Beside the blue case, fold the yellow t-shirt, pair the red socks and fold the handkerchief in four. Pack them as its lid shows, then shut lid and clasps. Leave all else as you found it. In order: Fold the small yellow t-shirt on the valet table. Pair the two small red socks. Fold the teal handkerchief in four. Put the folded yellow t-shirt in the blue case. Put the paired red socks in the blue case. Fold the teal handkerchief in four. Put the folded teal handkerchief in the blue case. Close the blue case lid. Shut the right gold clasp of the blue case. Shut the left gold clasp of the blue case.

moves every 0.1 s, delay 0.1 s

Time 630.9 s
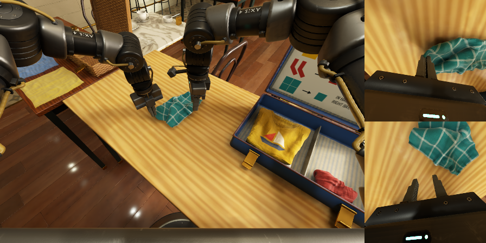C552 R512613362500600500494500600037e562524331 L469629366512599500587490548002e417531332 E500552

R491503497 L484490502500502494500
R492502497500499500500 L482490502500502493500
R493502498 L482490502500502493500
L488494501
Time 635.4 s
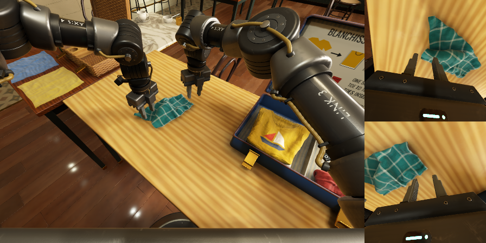C552 R514621386500600500594500535037e543539332 L468620357501600501553499585037e417526331 E500552

hold
R500500500
hold
hold
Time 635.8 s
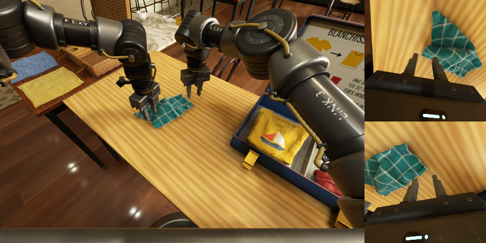C552 R514621386500600500594500534037e543539332 L469620356500600500551500586037e419526331 E500552

R501500500 L501500499
R501500500 L501500499
R501500500
hold
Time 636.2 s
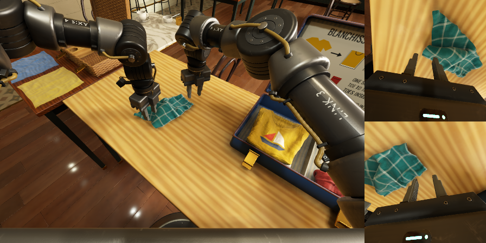C552 R514621386500600500594500534037e543539332 L469620356500600500551500586037e418526331 E500552

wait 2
R498504501 L503504498500498500500
R497508501501499500500 L507508497500497500500
R497511501 L508511496500497500500
R498510502500498500500 L507511496500497500500
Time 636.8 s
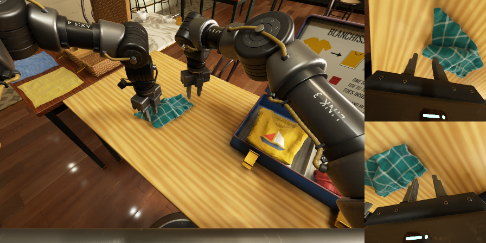C552 R514623386500600500594500534037e543540332 L470621355500600500549500587037e420527332 E500552

R497510501 L506511496500498500500
R497510501 L504511497500498500500
R498510500 L503511499
R499510500 L502511499
